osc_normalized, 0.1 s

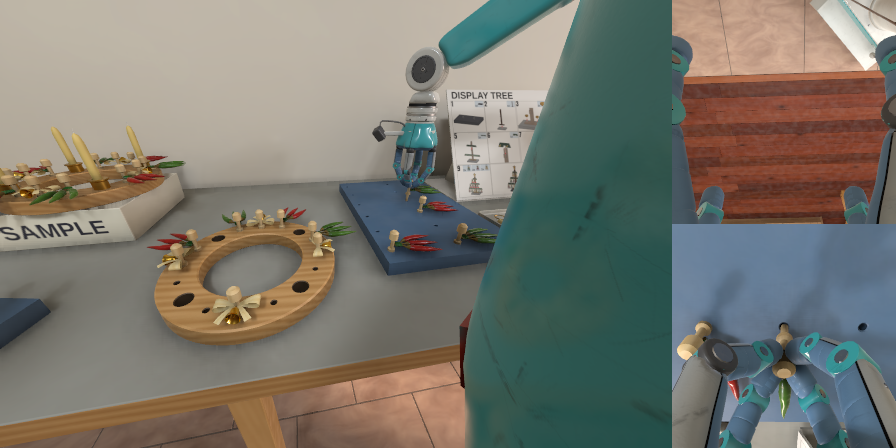R 301 -583 73, -1 0 -100, 5 -100 0, 8, tips 0 -11 123, 11 0 123, 0 11 123, -11 0 123. L 304 346 339, 0 0 -100, 0 -100 0, 126, tips 0 73 123, 73 0 123, 0 -73 123, -73 0 123. Base. Head -53 29. Camera 132 -73 236, 53 -70 -48, -80 -61 0

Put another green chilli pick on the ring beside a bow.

[0.020, 0.067, 0.087, 0.000, -0.001, 0.124, 1.00, 0.000, 0.000, 0.000, 0.000, 0.000, 0.000, 0.000, 0.000, 0.000, 0.000, 0.000, 0.000, 0.000, 0.000, 0.000, 0.000, 0.000, 0.000, -1.00, 0.000, 0.000, 0.000, 0.000, 0.000, 0.000, 0.000, 0.000, 0.000, 0.000, 0.000, 0.000, 0.000, 0.000, 0.000, 0.000, 0.000]
